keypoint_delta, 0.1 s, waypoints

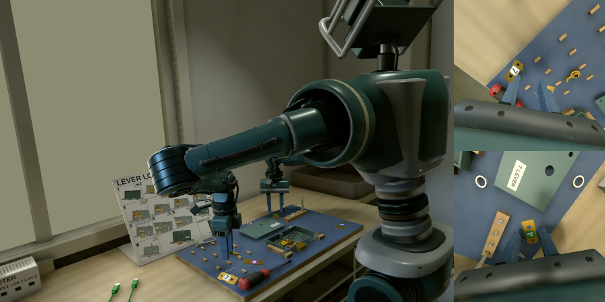R 162 494 1270, 0 100 0, -99 0 15, 35. L -30 465 888, 0 100 1, 27 -1 96, 35. Base. Camera 550, -1 19 98, 100 7 0

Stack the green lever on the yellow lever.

R500505500500501500500501500 L501500501499500498498500499 B500500500
